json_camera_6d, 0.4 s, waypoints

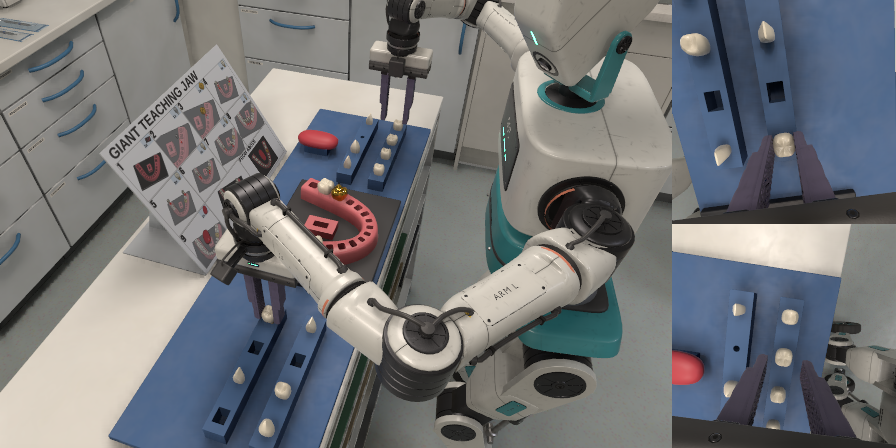R 139 -255 1227, -1 71 71, 95 23 -22, 41. L -115 151 895, 0 71 71, -95 -22 22, 24. Base. Camera 799, 0 -71 -70
{"right": {"position": [0.139, -0.255, 1.227], "rotation": [0.316, -0.668, 0.674, 0.949, 0.229, -0.218], "gripper": 0.041}, "left": {"position": [-0.115, 0.151, 0.895], "rotation": [-0.314, 0.671, -0.672, -0.949, -0.222, 0.222], "gripper": 0.024}, "base": [0.000, 0.000, 0.000]}

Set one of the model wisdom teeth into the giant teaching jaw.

{"right": {"position": [0.139, -0.255, 1.227], "rotation": [0.316, -0.668, 0.674, 0.949, 0.229, -0.218], "gripper": 0.041}, "left": {"position": [-0.114, 0.094, 0.856], "rotation": [-0.401, 0.642, -0.653, -0.916, -0.284, 0.283], "gripper": 0.001}, "base": [0.000, 0.000, 0.000]}
